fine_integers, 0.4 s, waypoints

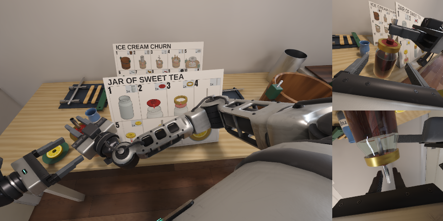R 465 94 183, 85 52 1, -52 85 0, 28. L 433 149 110, 43 -88 -20, -90 -44 0, 102. Base. Head -29 49. Camera 108 -38 537, 57 -32 -76, -48 -88 0
46459,9367,18264,-4292,15195,4272,2832,43335,14883,10981,17229,-10676,13998,10166,0,0,0,-5047,8599

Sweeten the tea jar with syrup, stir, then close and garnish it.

46106,9113,18327,-4264,15214,4289,3634,43665,15479,10903,17534,-10625,13943,6666,-4,1,-1,-5044,8598
